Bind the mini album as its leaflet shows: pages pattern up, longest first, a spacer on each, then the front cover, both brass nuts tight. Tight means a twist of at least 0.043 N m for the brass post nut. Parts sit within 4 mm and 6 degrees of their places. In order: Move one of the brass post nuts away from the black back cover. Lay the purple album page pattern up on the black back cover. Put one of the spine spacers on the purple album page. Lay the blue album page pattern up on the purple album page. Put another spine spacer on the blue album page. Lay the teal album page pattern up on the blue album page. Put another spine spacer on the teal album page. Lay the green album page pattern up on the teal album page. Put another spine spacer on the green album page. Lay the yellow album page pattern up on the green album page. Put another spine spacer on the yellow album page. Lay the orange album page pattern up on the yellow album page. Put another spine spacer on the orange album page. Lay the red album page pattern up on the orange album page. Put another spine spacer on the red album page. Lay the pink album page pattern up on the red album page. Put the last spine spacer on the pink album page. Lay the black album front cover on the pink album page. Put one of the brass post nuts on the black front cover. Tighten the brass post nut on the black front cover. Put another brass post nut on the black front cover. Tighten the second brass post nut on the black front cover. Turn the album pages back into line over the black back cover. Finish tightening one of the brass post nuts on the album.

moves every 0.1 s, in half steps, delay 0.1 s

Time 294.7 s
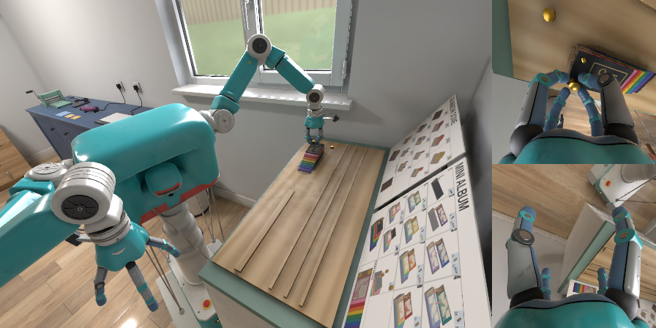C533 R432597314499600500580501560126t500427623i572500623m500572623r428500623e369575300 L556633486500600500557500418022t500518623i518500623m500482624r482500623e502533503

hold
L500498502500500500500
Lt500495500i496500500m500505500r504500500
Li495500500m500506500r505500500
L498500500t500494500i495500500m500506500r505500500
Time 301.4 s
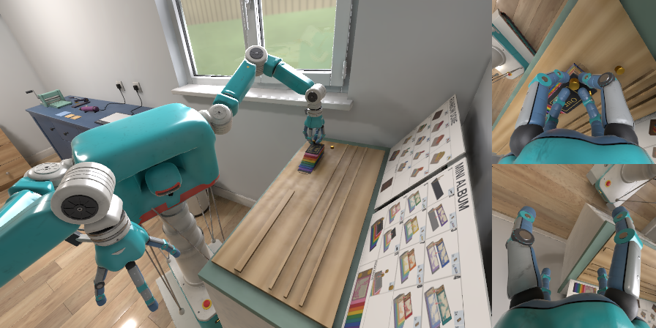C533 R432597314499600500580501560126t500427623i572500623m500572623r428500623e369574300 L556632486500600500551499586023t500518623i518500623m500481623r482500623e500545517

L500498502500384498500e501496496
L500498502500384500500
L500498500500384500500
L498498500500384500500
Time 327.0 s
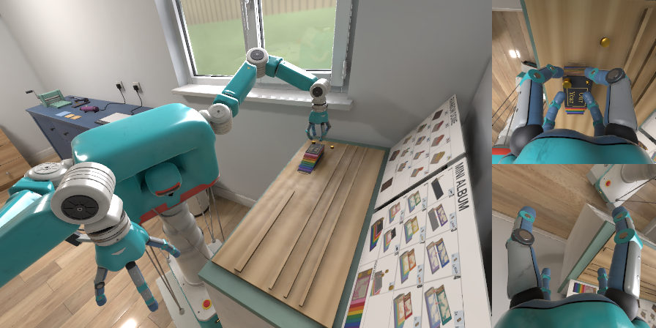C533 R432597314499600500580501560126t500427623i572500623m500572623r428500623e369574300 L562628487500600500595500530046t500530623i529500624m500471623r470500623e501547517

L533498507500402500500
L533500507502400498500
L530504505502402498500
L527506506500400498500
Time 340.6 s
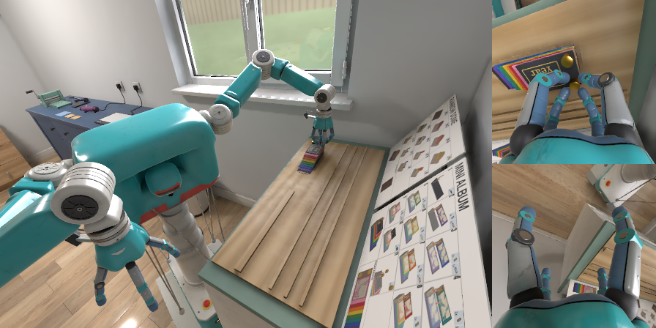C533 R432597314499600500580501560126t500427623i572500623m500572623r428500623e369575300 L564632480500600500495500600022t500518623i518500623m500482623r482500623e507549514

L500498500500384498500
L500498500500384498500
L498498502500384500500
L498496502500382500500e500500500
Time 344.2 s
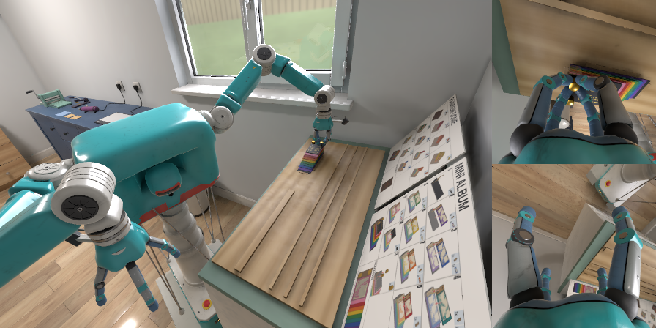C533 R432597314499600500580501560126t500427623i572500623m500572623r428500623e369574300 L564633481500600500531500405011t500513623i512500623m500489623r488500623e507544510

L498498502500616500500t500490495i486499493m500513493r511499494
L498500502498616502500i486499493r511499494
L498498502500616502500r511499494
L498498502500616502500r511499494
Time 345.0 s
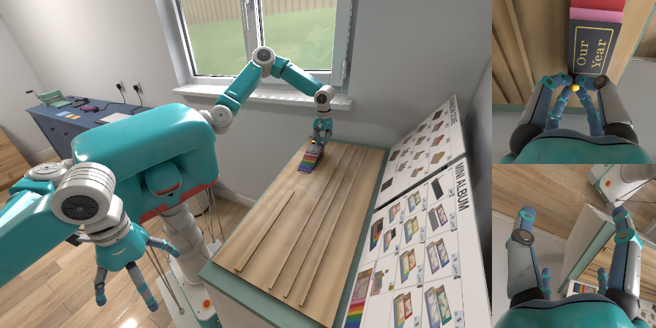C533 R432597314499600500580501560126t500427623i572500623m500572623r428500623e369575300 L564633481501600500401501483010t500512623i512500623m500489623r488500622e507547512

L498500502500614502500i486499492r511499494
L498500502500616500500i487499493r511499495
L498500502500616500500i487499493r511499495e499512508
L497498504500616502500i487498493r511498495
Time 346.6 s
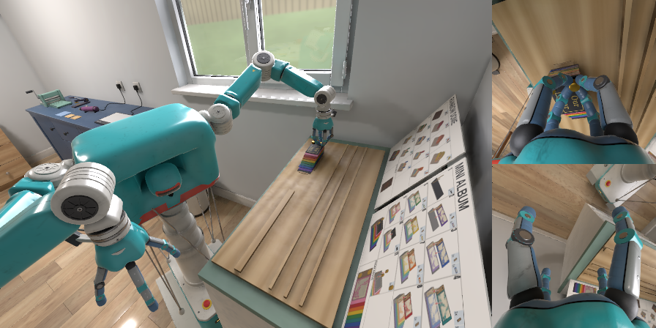C533 R432597314499600500580501560126t500427623i572500623m500572623r428500623e369575300 L564633481500600500599500488010t500512623i511500623m500489623r488500623e507551514

Li487498493m499513493r511498494
Li487498493m499513493r511498494
Lt500492496i490498495m499510495r508498496
L498498502t500497499i497499499m500504499r503499499
Lt500501500i501500500m500499500r499500500
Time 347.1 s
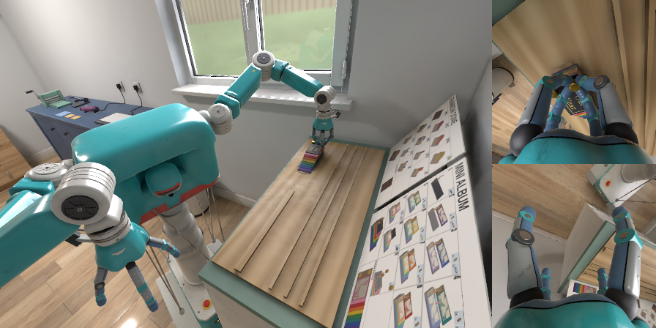C533 R432597314499600500580501560126t500427623i572500623m500572623r428500623e369575300 L564633481500600500597500477010t500512623i511500623m500489623r488500623e507551515

Lt500502500i502500500m500498500r498500500
Lt500503500i503500500m500497500r497500500
Lt500503500i504500500m500496500r496500500
Lt500503500
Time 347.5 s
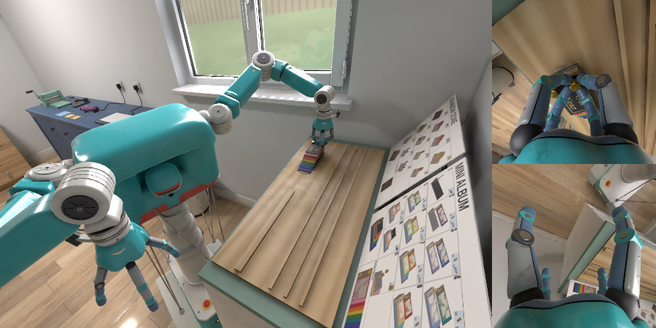C533 R432597314499600500580501560126t500427623i572500623m500572623r428500623e369575300 L564633481500600500597500477015t500516624i514500623m500487623r485500623e507551515

Lm500497500r498500500
Lt500501499m500497500
Li501500500r499500500
Li501500500
hold
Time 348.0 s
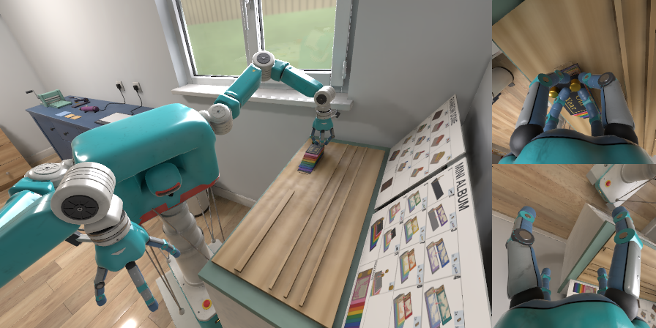C533 R432597314499600500580501560126t500427623i572500623m500572623r428500623e369575300 L564633481500600500597500477023t500518623i518500623m500482623r482500623e507551515

L500496500
hold
L500494502500492500500
L498494502500452500500
L498494502500410498500e497502504
L500494502500388498500
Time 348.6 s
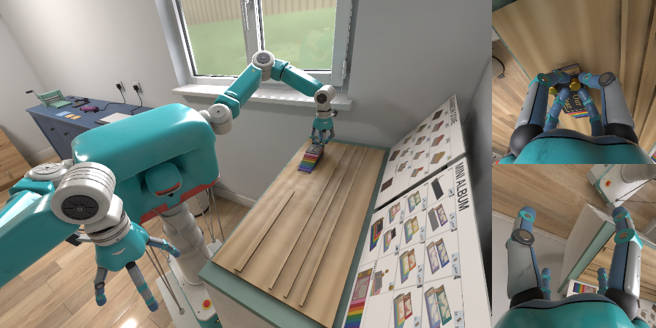C533 R432597314499600500580501560126t500427623i572500623m500572623r428500623e369575300 L564632481500600500600500501023t500518623i518500623m500482623r482500623e507551514

L500492500500384500500
L500494500500384500500
L498496500500384500500
L500498502500384498500
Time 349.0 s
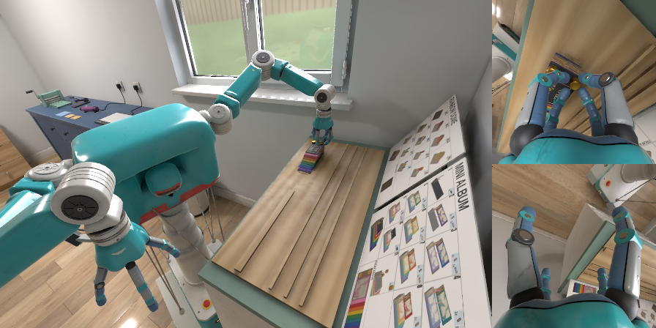C533 R432597314499600500580501560126t500427623i572500623m500572623r428500623e369575300 L564632481500600500565500576023t500518623i518500623m500482623r482500623e506550514

L500498502500384498500
L500498502500382500500
L498498502500384500500
L500498500500384500500
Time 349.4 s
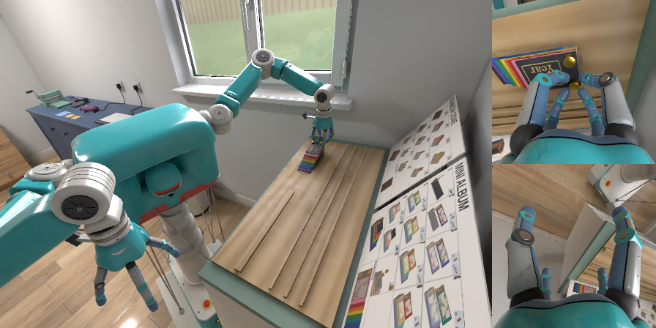C533 R432597314499600500580501560126t500427623i572500623m500572623r428500623e369575300 L564632481500600500485500599023t500518623i518500623m500482623r482500623e506549513

L500496500500384500500
L500496500500384498500e500500500
L500498502502382498500
L498498502500384500500
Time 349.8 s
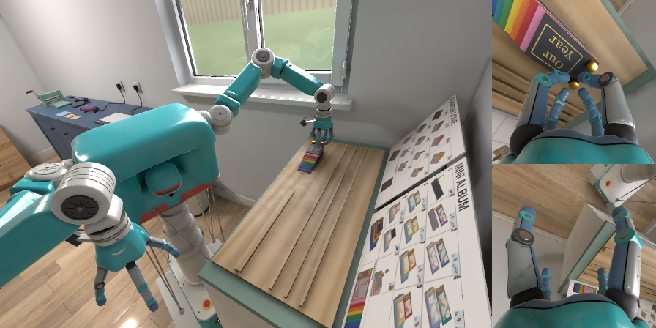C533 R432597314499600500580501560126t500427623i572500623m500572623r428500623e369575300 L564632481500600500415500552023t500518623i518500623m500482623r482500623e506548513

L498498502500384500500
L500496502500384498500
L500498502500384498500
L500498500500384498500
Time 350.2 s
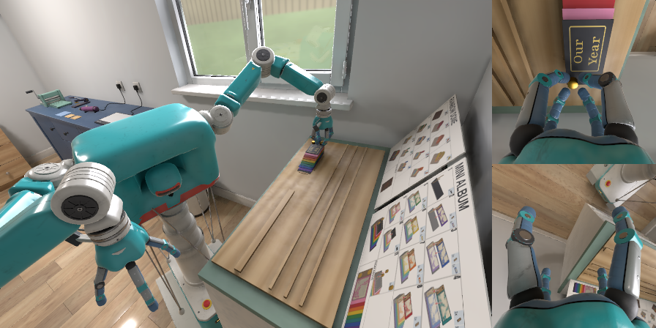C533 R432597314499600500580501560126t500427623i572500623m500572623r428500623e369575300 L564632481500600500405500470023t500518623i518500623m500482623r482500623e506546512

L500498500500382500500
L498496502500384500500
L498498502500384498500
L500500502500382498500e500498498
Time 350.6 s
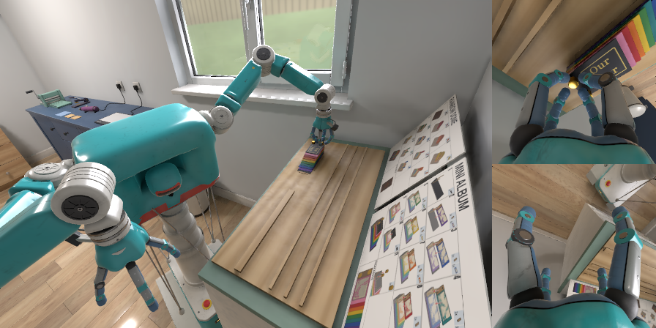C533 R432597314499600500580501560126t500427623i572500623m500572623r428500623e369575300 L564632481500600500461500408023t500518623i518500623m500482623r482500623e507545510

L500500500500384498500
L500502500500384500500
L498502500500392500500
L498500500500432498500
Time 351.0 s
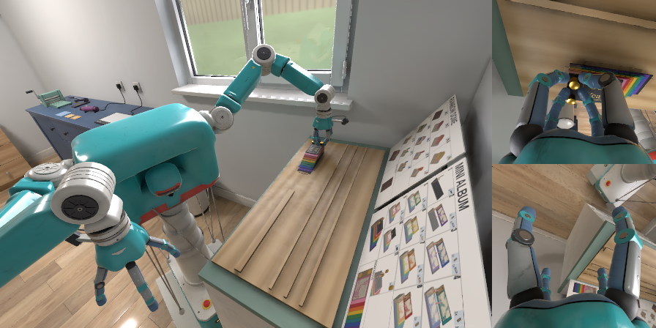C533 R432597314499600500580501560126t500427623i572500623m500572623r428500623e369575300 L564632481500600500544500410023t500518623i518500623m500482623r482500623e507544509

hold
L500498502500496500500
hold
hold
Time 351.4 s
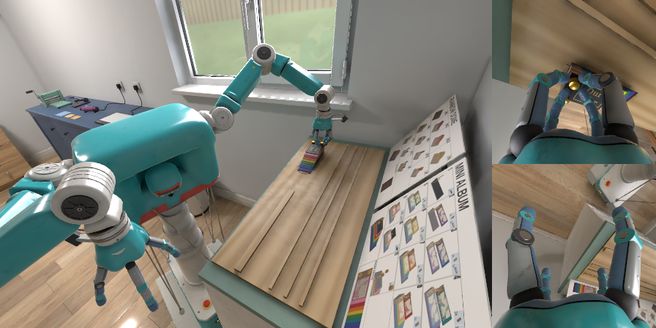C533 R432597314499600500580501560126t500427623i572500623m500572623r428500623e369575300 L564633481500600500561500421023t500518623i518500623m500482623r482500623e507543509

Lt500497500i496500500m500504500r504500500
Lt500496500i495500500r505500500
L500498500t500496500i495500500m500505500r505500500
Lt500496500i495500500m500505500r505500500
Lt500501500i499500500m500505500r505500500
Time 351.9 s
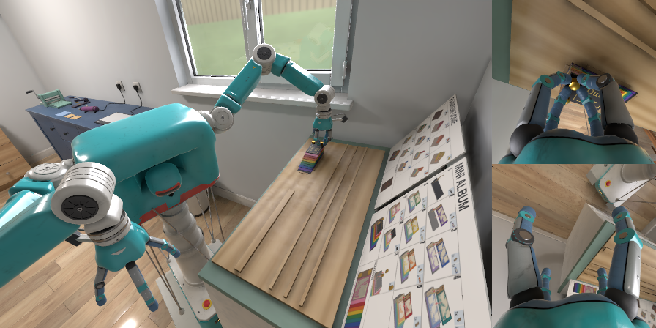C533 R432597314499600500580501560126t500427623i572500623m500572623r428500623e369575300 L564633481500600500561500421016t500515623i514500623m500485623r486500623e507544509

Lm500505500r501500500
Lt500497499i495500498m500503498r504500498
Lt500493497i489500495m500508495r509500495
Lt500490495i485500492m500512492r514500492
Li485500492m500513492r514500492
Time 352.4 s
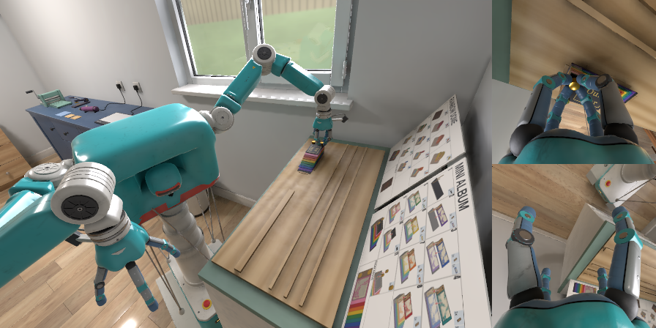C533 R432597314499600500580501560126t500427623i572500623m500572623r428500623e369575300 L564633481500600500561500421012t500514623i513500624m500489623r488500623e507544509

Lt500491496m500512493
hold
L500498500500508500500
L500498500500548500500
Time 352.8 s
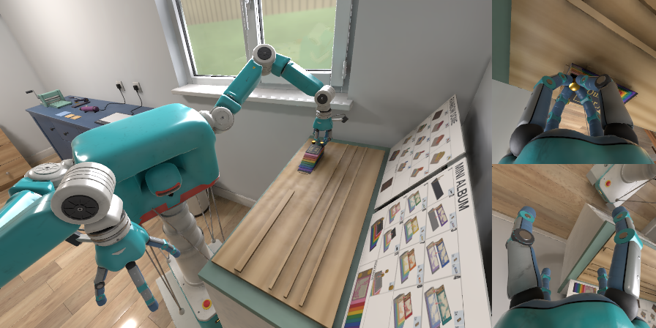C533 R432597314499600500580501560126t500427623i572500623m500572623r428500623e369575300 L564633481500600500561500421010t500513623i512500623m500489622r488500623e507544509

L500498502500590500500
L498498502500612502500
L498498502500616502500
L498498500498616502500
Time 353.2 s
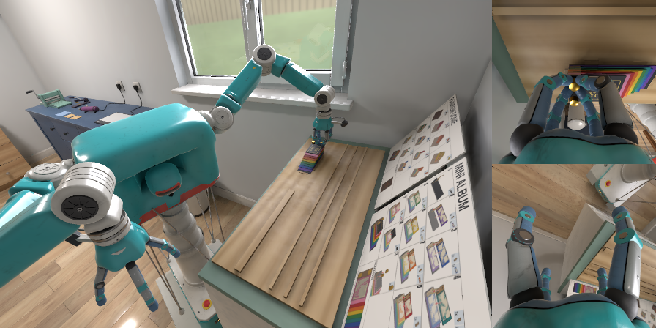C533 R432597314499600500580501560126t500427623i572500623m500572623r428500623e369575300 L564633481500600501510501400010t500513623i512500623m500489622r489500623e507545509

L498498500500618502500
L498498500500616502500
L498498500500616502500
L498498502500616500500
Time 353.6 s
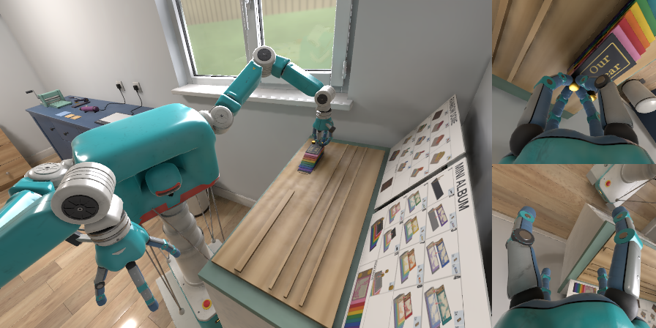C533 R432597314499600500580501560126t500427623i572500623m500572623r428500623e369575300 L564633481500600500431500427010t500513622i512500623m500489622r489500623e507546510

L498498502500616500500i486499492m500512494r513499493
L498498502500618502500i486499492r513499493
L498498502500616502500i486499493r513499493
L498498502500616502500i486498493r513498493
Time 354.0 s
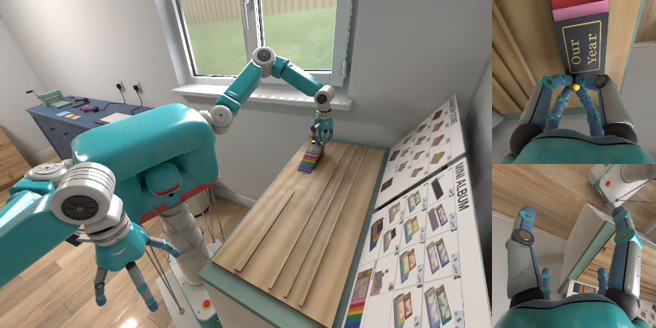C533 R432597314499600500580501560126t500427623i572500623m500572623r428500623e369575300 L564633481500600500400500505010t500513622i512500623m500489623r489500623e507547511

L498498502500616502500i486498493r513498494e499510508
L498498502500616502500i486498493r513498494
L498500502500618500500i486498493m499512494r513498493
L498500502500616500500i486498493m499512494r514498493
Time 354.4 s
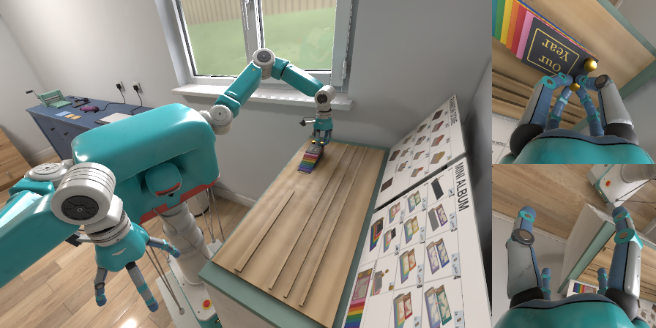C533 R432597314499600500580501560126t500427623i572500623m500572623r428500623e369575300 L564633480500600500439500579010t500513622i512500623m500489623r488500623e507549513

L498498502500616502500i486498493m499512494r513498493
L497498504500616502500i486498493m499512494r513498493
L500500502500618500500i486498493m499512494r513498493
L500500502500618500500i486497493m499512494r513497493
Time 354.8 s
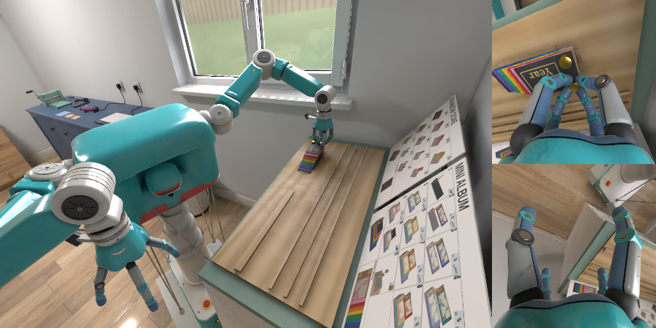C533 R432597314499600500580501560126t500427623i572500623m500572623r428500623e369575300 L564633480499600500520500598010t500513623i512500623m500489623r488500623e507549513

L498498502500616500500i486497492m499512494r513497493
L498498502500614502500i486497492m499512494r513497493
L500498502500616502500i486497492m499512494r513497492
L500498502500618500500i486497493m499511494r513497493e499510508
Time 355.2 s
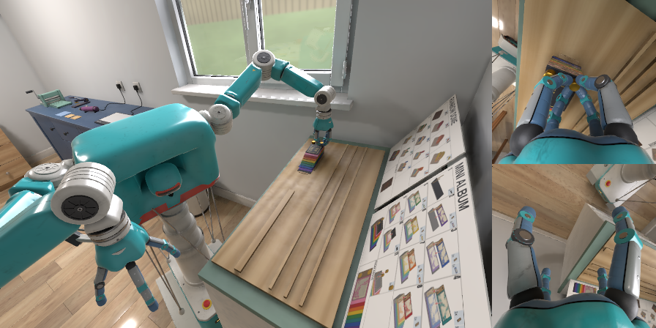C533 R432597314499600500580501560126t500427623i572500623m500572623r428500623e369575300 L564633480500600500587500549010t500513623i512500623m500489623r488500623e507550514

L500498502498608500500i486497493m499512494r513497493
L500498502498568500500i486497493m499512494r513497493
L500498502500526500500i486497492m499512494r513497493
Li486497492m499512494r513497493
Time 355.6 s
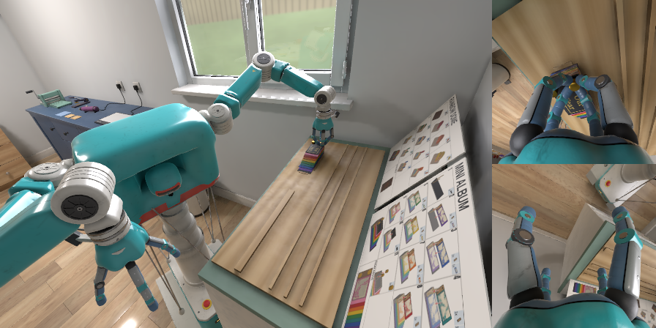C533 R432597314499600500580501560126t500427623i572500623m500572623r428500623e369575300 L564633481500600500598500479010t500513623i512500623m500489623r488500623e507551515

Li486497492m499512494r513497493
Lt500494497i490498495m499509496r510498495
Lt500498499i496499499m500503499r504499499
Lt500501500i501500500m500499500r499500500
Lt500502500i502500500m500498500r498500500
Lt500503499i503500499m500497499r497500499
Lt500504500i504500500m500496500r497500500
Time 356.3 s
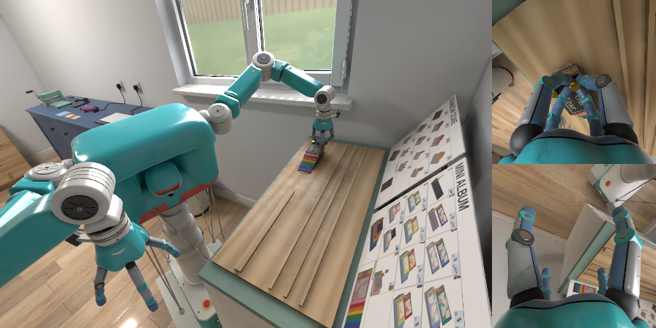C533 R432597314499600500580501560126t500427623i572500623m500572623r428500623e369575300 L564633481500600500597500477014t500515623i513500624m500487623r486500624e507551515

Lt500502500i503500500m500497500r497500500
Li503500500m500496500r497500500
Li502500500
Lt500501500m500498500
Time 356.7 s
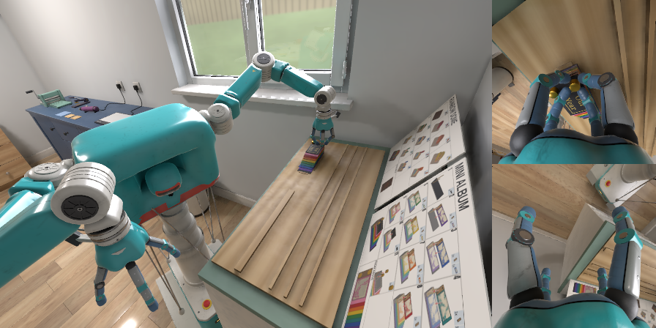C533 R432597314499600500580501560126t500427623i572500623m500572623r428500623e369575300 L564633481500600500597500477021t500517623i517500623m500483623r483500623e507551515

hold
L498496500
L498496500500492500500
L500494500500452500500
L500494502500410500500
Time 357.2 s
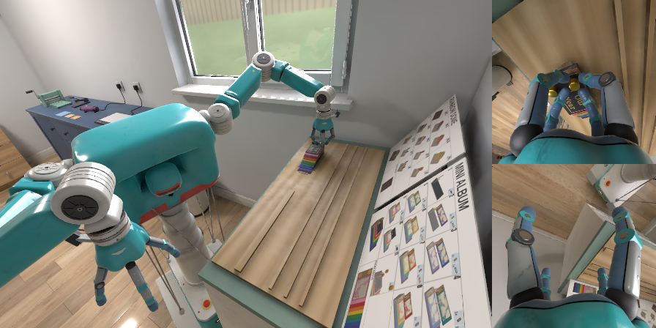C533 R432597314499600500580501560126t500427623i572500623m500572623r428500623e369575300 L564633481500600500599500484023t500518623i518500623m500482623r482500623e507551515

L500494502500388500500
L500492502500384498500
L498494502500384498500
L498496500500384498500
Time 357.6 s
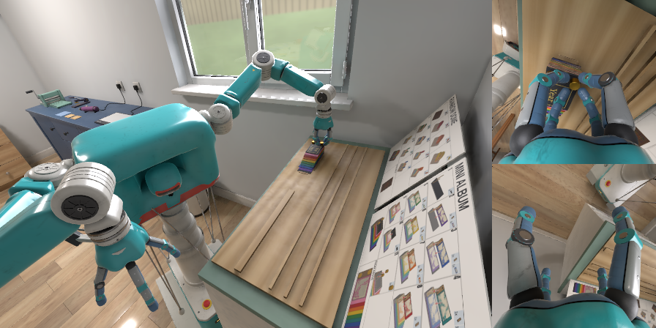C533 R432597314499600500580501560126t500427623i572500623m500572623r428500623e369575300 L564632481500600500580500560023t500518623i518500623m500482623r482500623e507550514

L500498500500382500500
L500498500500382500500
L500498502500384500500
L500496502500384500500e500500500
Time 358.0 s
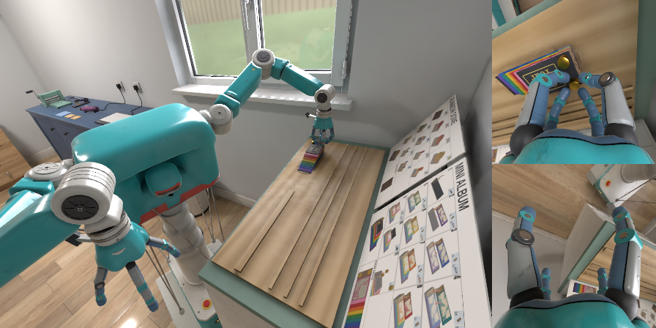C533 R432597314499600500580501560126t500427623i572500623m500572623r428500623e369575300 L564632481500600500506500600023t500518623i518500623m500482623r482500623e507549513

L500498502500384498500
L498498500500384498500
L498498502500384500500
L500496500500384500500
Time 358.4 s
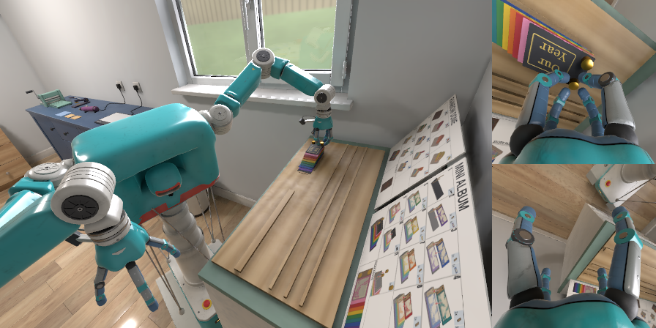C533 R432597314499600500580501560126t500427623i572500623m500572623r428500623e369575300 L564632481500600500429500570023t500518623i518500623m500482623r482500623e506548513

L500498500500382500500
L500498500500384498500
L500498502500384498500
L498496502500384500500
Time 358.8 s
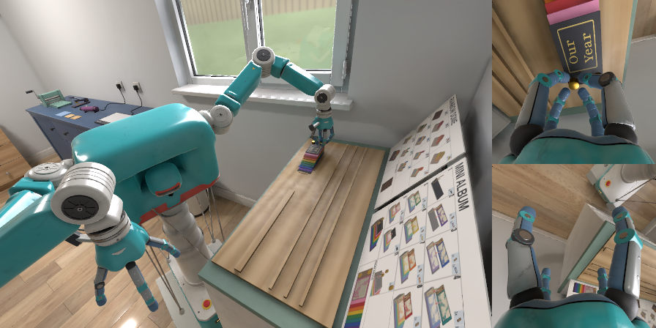C533 R432597314499600500580501560126t500427623i572500623m500572623r428500623e369575300 L564632481500600500400500491023t500518623i518500623m500482623r482500623e507547512

L498496502500384500500e500498500
L500498502500384498500
L500498500500382498500
L500498500500382500500
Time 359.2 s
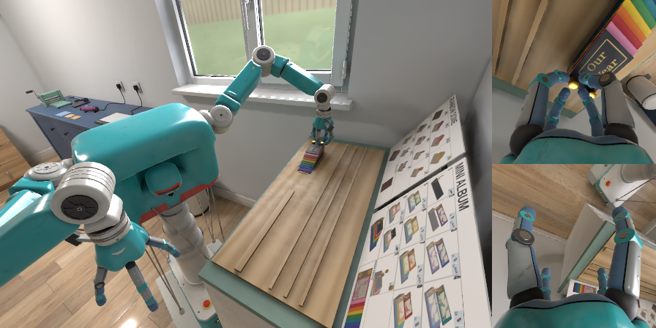C533 R432597314499600500580501560126t500427623i572500623m500572623r428500623e368574300 L564632481500600500442500419023t500518623i518500623m500482623r482500623e507546511

L500498502500384500500
L500502502500384498500
L500502502500384498500
L498502500500392500500
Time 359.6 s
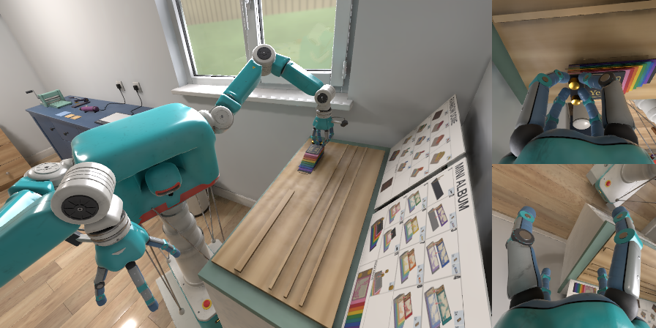C533 R432597314499600500580501560126t500427623i572500623m500572623r428500623e368574300 L564632481500600500524500403023t500518623i518500623m500482623r482500623e507544509

L500500500500432500500
L498498502500474500500
hold
hold
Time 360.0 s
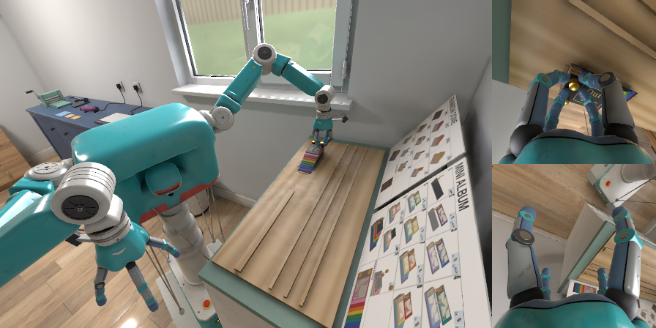C533 R432597314499600500580501560126t500427623i572500623m500572623r428500623e368574300 L564633481500600500562500421023t500518623i518500623m500482623r482500623e508543508

L500498500t500497500i495500500m500503500r504500500
L500500500t500496500m500504500r505500500
Li494500499m500504500r505500500
Lt500496500i494500499m500505500r505500500
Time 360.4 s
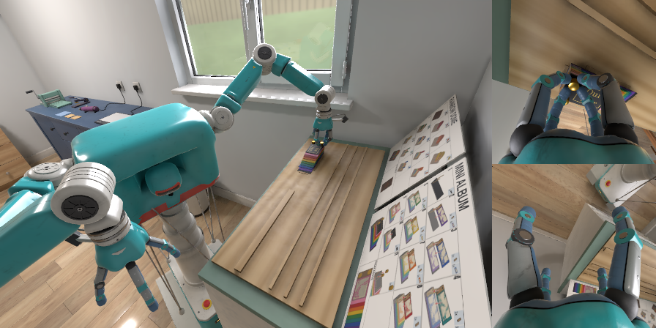C533 R432597314499600500580501560126t500427623i572500623m500572623r428500623e368574300 L564633481500600500561500421017t500515623i515500624m500485623r485500623e508543508

Lt500496501i499500500m500505500r505500500
Lt500500501m500505500r501500500
Lt500498499i495500498m500503498r504500498
Lt500495496i489500494m500508495r509500495
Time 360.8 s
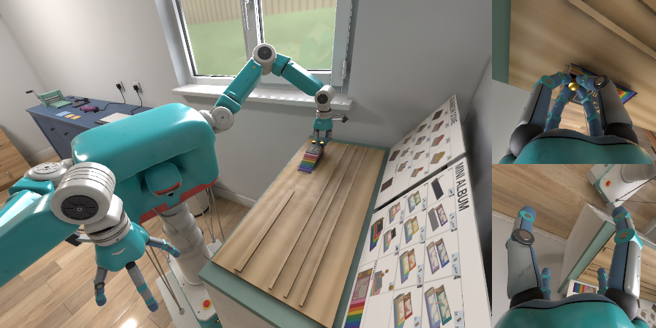C533 R432597314499600500580501560126t500427623i572500623m500572623r428500623e368574300 L564633481500600500561500421013t500514624i514500624m500488624r487500624e508543508

Lt500493496i488500494m500509495r510500495
hold
L500498500500508500500
L500498500500548500500r510500495
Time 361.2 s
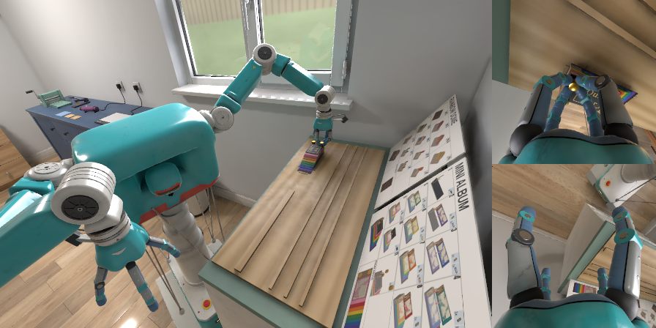C533 R432597314499600500580501560126t500427623i572500623m500572623r428500623e368574300 L564633481500600500561500421011t500513623i513500623m500488623r488500623e508543508

L500498500500592500500m500509495
L498498500500612500500
L498498502500616500500t500494497i489500494r511500494
L498498502500616502500t500493496i487500493m500511494
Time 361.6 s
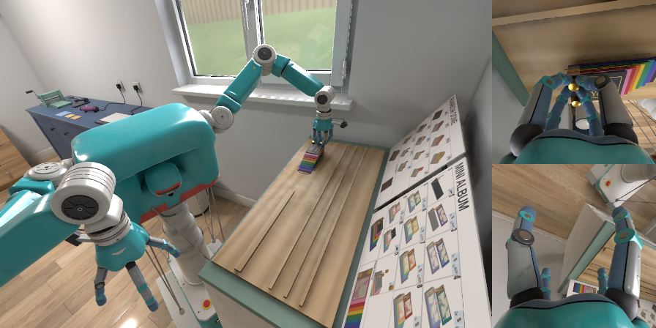C533 R432597314499600500580501560126t500427623i572500623m500572623r428500623e368574300 L564633481500600500499500400011t500513622i512500623m500488623r489500623e508544509

L498498502500616502500t500492496i486500493m500512494r513500493
L498498500498616502500
L498498500500616502500e498512510
L498498500500618500500
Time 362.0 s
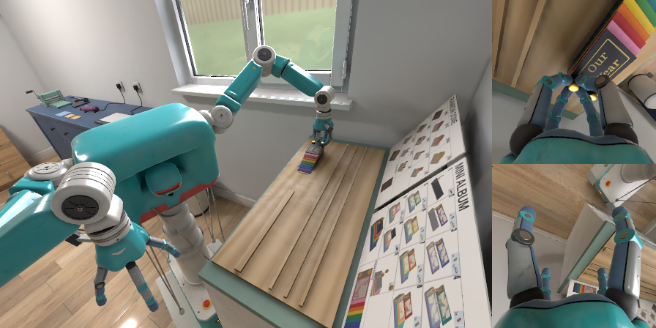C533 R432597314499600500580501560126t500427623i572500623m500572623r428500623e368574300 L564633481500600500424500435010t500512622i512500623m500488623r489500623e507545510

L498498500500616500500
L498498502500616502500
L498498500500616502500
L498498500500616502500
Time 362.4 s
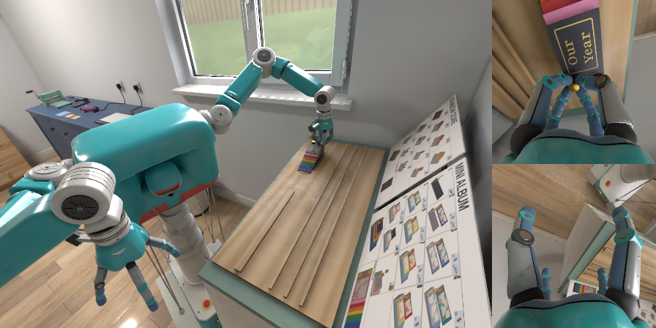C533 R432597314499600500580501560126t500427623i572500623m500572623r428500623e369575300 L564633481500600500401500516010t500512622i512500623m500488623r489500623e507547512

L498498502500616502500
L498498502500616502500
L498498502500616500500
L498498502500616500500
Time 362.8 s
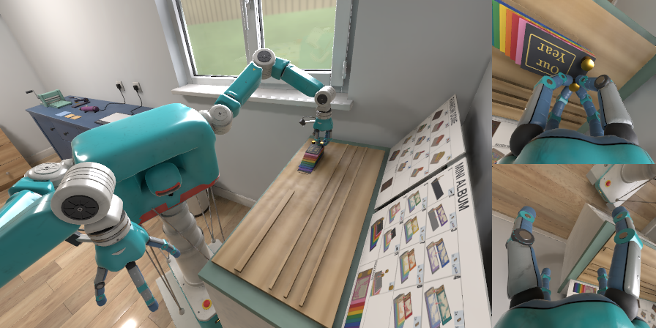C533 R432597314499600500580501560126t500427623i572500623m500572623r428500623e369575300 L564633481500600500448500585010t500512622i512500623m500488623r489500623e507548512

L498498502500616502500
L498498502500618502500
L498498502500618500500
L498498502500616500500
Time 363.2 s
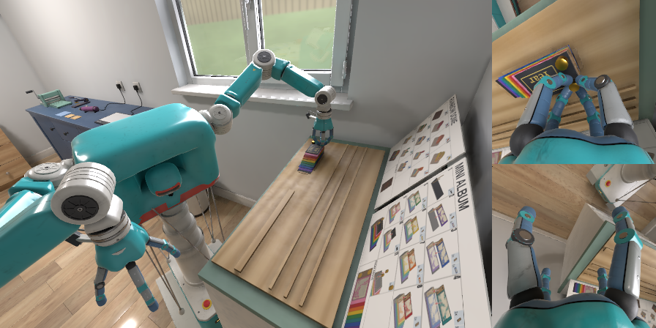C533 R432597314499600500580501560126t500427623i572500623m500572623r428500623e369575300 L564633480500600500531500595010t500512622i512500623m500489623r489500623e507549513

L498498502500616500500e499510506
L500500502500616502500
L498498502500616502500
L498498502500616500500
